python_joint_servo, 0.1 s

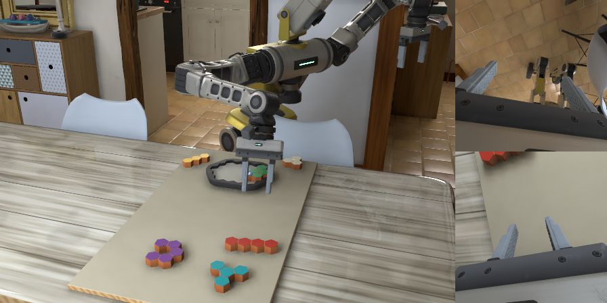R joints 119 75 -120 85 -103 77 62, 477 -545 80, 25 -31 -92, -77 -63 0, 48. L joints -15 132 39 109 133 -92 39, 352 265 249, 0 0 -100, 0 -100 0, 110. Torso joints 236. Base. Camera 1271 -1246 645, -72 56 -40, 61 79 -1
right.servo_j([2.071, 1.304, -2.093, 1.490, -1.798, 1.347, 1.082])
right.gripper.move(0.048)
left.servo_j([-0.267, 2.302, 0.677, 1.894, 2.329, -1.598, 0.687])
left.gripper.move(0.110)
torso.move(0.236)
base.move(0.000, 0.000, 0.000)

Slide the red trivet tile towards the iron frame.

right.servo_j([1.995, 1.235, -2.089, 1.327, -1.877, 1.170, 1.025])
